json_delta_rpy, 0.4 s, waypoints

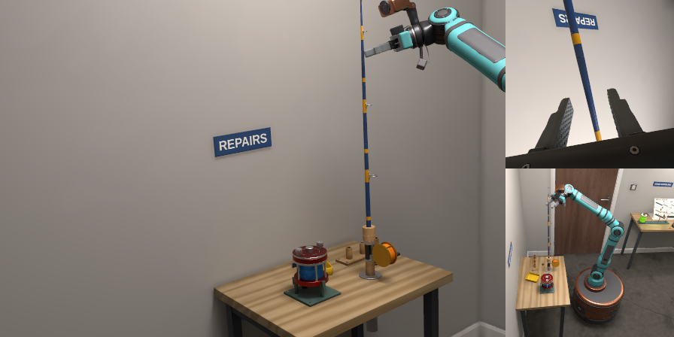R 558 123 702, 53 80 -26, -83 55 0, 44. Base. Camera -817 1087 722, 91 -37 -20, -40 -92 -8

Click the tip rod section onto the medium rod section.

{"arm": {"position": {"x": -38.7, "y": -57.6, "z": 1.4}, "rotation": {"roll": 0.2, "pitch": 0.3, "yaw": 0.0}, "grip": 0.55}, "base": {"forward": -0.1, "left": -0.2, "turn_left": 0.0}}
